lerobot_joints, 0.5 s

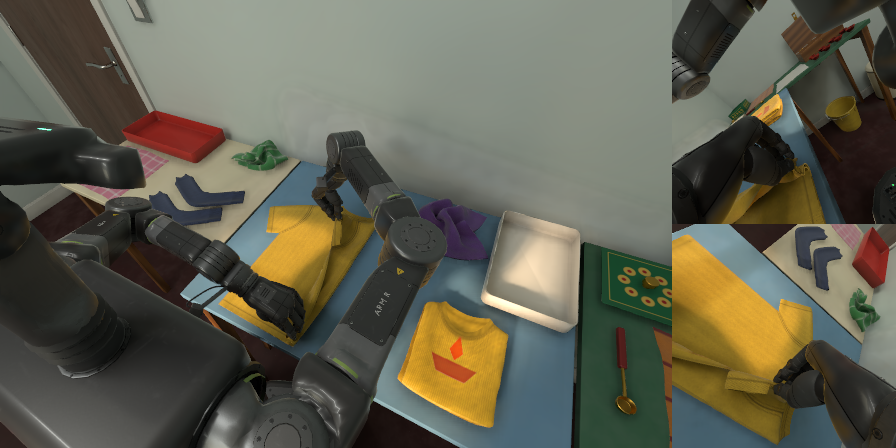R joints 89 8 -81 59 92 -81 -40, 555 3 86, 0 -35 -94, 0 94 -35, 0, tips 15 39 125, 22 51 126, 2 48 124, -12 47 122, -28 49 110. L joints 63 39 -88 138 51 -39 10, 233 -51 48, 0 -35 -94, 0 94 -35, 0, tips 15 -40 124, 22 -52 126, 5 -48 126, -13 -47 122, -28 -49 110. Torso joints 241. Base. Camera 33 -304 725, 57 34 -74, 46 -89 -5
{"right_j1.pos": 89.5, "right_j2.pos": 7.9, "right_j3.pos": -81.3, "right_j4.pos": 59.3, "right_j5.pos": 91.8, "right_j6.pos": -81.0, "right_j7.pos": -39.5, "right_grip.pos": 0, "right_thumb_x.pos": 15.1, "right_thumb_y.pos": 39.4, "right_thumb_z.pos": 124.6, "right_index_x.pos": 22.0, "right_index_y.pos": 51.4, "right_index_z.pos": 126.0, "right_middle_x.pos": 2.5, "right_middle_y.pos": 47.5, "right_middle_z.pos": 124.5, "right_ring_x.pos": -12.5, "right_ring_y.pos": 46.5, "right_ring_z.pos": 122.0, "right_little_x.pos": -28.0, "right_little_y.pos": 49.1, "right_little_z.pos": 109.7, "left_j1.pos": 62.8, "left_j2.pos": 39.3, "left_j3.pos": -87.7, "left_j4.pos": 137.6, "left_j5.pos": 50.9, "left_j6.pos": -39.0, "left_j7.pos": 10.0, "left_grip.pos": 0, "left_thumb_x.pos": 15.2, "left_thumb_y.pos": -39.7, "left_thumb_z.pos": 124.0, "left_index_x.pos": 21.8, "left_index_y.pos": -51.6, "left_index_z.pos": 125.6, "left_middle_x.pos": 4.7, "left_middle_y.pos": -48.5, "left_middle_z.pos": 125.7, "left_ring_x.pos": -12.5, "left_ring_y.pos": -46.5, "left_ring_z.pos": 122.1, "left_little_x.pos": -28.0, "left_little_y.pos": -48.6, "left_little_z.pos": 109.6, "t1.pos": 240.8, "forward.pos": 0.0, "left.pos": 0.0, "turn_left.pos": 0.0}

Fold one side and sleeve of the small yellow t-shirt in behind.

{"right_j1.pos": 86.8, "right_j2.pos": 2.6, "right_j3.pos": -83.6, "right_j4.pos": 53.7, "right_j5.pos": 88.5, "right_j6.pos": -79.1, "right_j7.pos": -39.9, "right_grip.pos": 0, "right_thumb_x.pos": 21.2, "right_thumb_y.pos": 81.2, "right_thumb_z.pos": 99.3, "right_index_x.pos": 18.1, "right_index_y.pos": 25.3, "right_index_z.pos": 111.9, "right_middle_x.pos": 4.9, "right_middle_y.pos": 37.0, "right_middle_z.pos": 118.4, "right_ring_x.pos": -12.5, "right_ring_y.pos": 46.5, "right_ring_z.pos": 122.0, "right_little_x.pos": -27.7, "right_little_y.pos": 49.9, "right_little_z.pos": 109.6, "left_j1.pos": 59.8, "left_j2.pos": 40.8, "left_j3.pos": -88.9, "left_j4.pos": 135.8, "left_j5.pos": 49.4, "left_j6.pos": -33.6, "left_j7.pos": 6.9, "left_grip.pos": 0, "left_thumb_x.pos": 20.8, "left_thumb_y.pos": -78.6, "left_thumb_z.pos": 100.8, "left_index_x.pos": 18.7, "left_index_y.pos": -29.5, "left_index_z.pos": 114.4, "left_middle_x.pos": 5.7, "left_middle_y.pos": -36.1, "left_middle_z.pos": 118.5, "left_ring_x.pos": -12.5, "left_ring_y.pos": -46.4, "left_ring_z.pos": 122.1, "left_little_x.pos": -27.9, "left_little_y.pos": -48.6, "left_little_z.pos": 109.6, "t1.pos": 240.8, "forward.pos": -0.1, "left.pos": -0.2, "turn_left.pos": 0.0}
